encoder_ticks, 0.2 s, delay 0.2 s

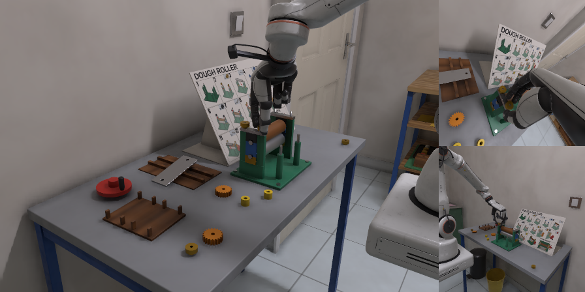R joints -20 -6 127 -62 64 79, 512 38 169, 0 0 -100, 62 -78 0, 29, tips 21 41 177, 34 92 178, 9 91 178, -14 57 93, -30 55 84. Torso joints 483. Base. Camera 51 881 496, 54 -76 -38, -81 -58 1
1821,1983,3489,1347,2782,2944,29,21,41,177,34,92,178,9,91,178,-14,57,93,-30,55,84,483,0,0,2048

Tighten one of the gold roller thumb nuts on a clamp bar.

1926,1885,3580,1544,2463,2572,28,21,42,177,34,91,178,9,91,178,-14,57,94,-29,55,85,483,0,0,2048
